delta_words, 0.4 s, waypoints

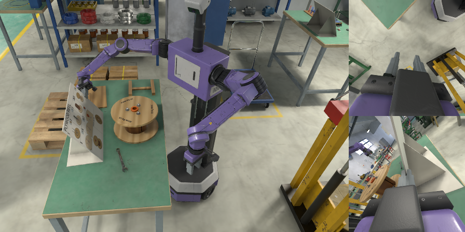R -526 966 1273, 27 14 -95, -85 50 -17, 3. L 116 904 692, 0 100 0, 70 0 71, 40. Base. Camera 1981, 2 66 75, 100 -3 0

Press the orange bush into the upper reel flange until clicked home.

R right 14 away 1 tipaway 1 cw 2 close 3 L right 0 tipaway 0 B500500500
